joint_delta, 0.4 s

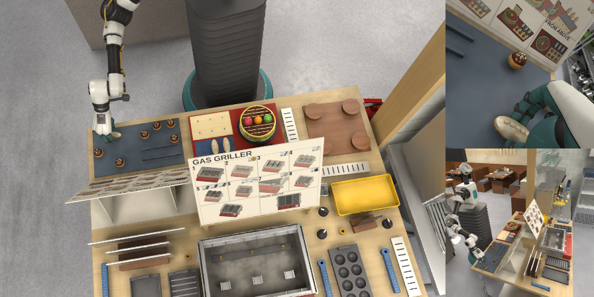R joints -4 55 76 48 -41 13, 399 -620 21, 0 0 -100, 94 -35 0, 23, tips 15 26 125, 24 64 125, 7 64 125, -10 40 65, -21 39 59. Torso joints 413. Base. Camera 1185 -343 1538, -36 9 -93, 29 96 -2

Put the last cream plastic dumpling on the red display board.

R454557553517504561484t501518495i499493498m499493497r500500496l501500497 B500500500
